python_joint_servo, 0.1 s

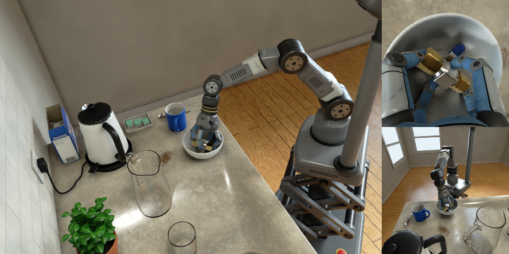R joints -25 33 82 25 53 22, 433 277 43, 7 41 -91, 98 -19 -1, 69, tips 0 -40 122, 21 0 122, 0 42 123, -20 0 119. Torso joints 150. Camera 13 1116 991, 36 -65 -67, -91 -40 -10
arm.servo_j([-0.429, 0.577, 1.437, 0.443, 0.929, 0.386])
arm.gripper.move(0.069)
arm.move_thumb(0.000, -0.040, 0.122)
arm.move_index(0.021, 0.000, 0.122)
arm.move_middle(0.000, 0.042, 0.123)
arm.move_ring(-0.020, 0.000, 0.119)
torso.move(0.150)

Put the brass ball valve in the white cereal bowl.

arm.servo_j([-0.436, 0.590, 1.433, 0.428, 0.924, 0.399])
arm.gripper.move(0.055)
arm.move_thumb(0.000, -0.039, 0.122)
arm.move_index(0.019, 0.000, 0.121)
arm.move_middle(0.000, 0.040, 0.123)
arm.move_ring(-0.019, 0.000, 0.119)
